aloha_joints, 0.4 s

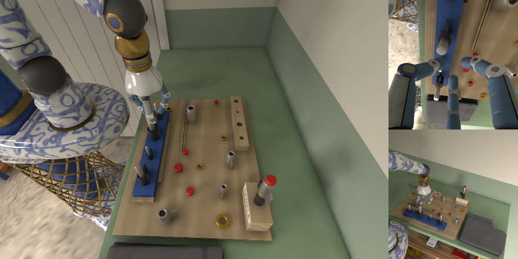R joints 38 2 24 123 -1 54 6, 383 -85 1021, 0 0 -100, 94 -33 0, 29, tips 0 -22 147, 19 11 147, -19 11 147. Torso joints 536. Base. Camera 532 -466 1402, -6 64 -76, 100 4 -4
[0.664, 0.043, 0.415, 2.152, -0.017, 0.951, 0.099, 0.20, 0.000, -0.022, 0.147, 0.019, 0.011, 0.147, -0.019, 0.011, 0.147, 0.536, 0.000, 0.000, 0.000]

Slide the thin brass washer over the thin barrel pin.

[0.664, 0.043, 0.415, 2.153, -0.017, 0.950, 0.099, 1.00, 0.000, -0.080, 0.147, 0.071, 0.041, 0.146, -0.071, 0.041, 0.147, 0.536, 0.000, 0.000, 0.000]
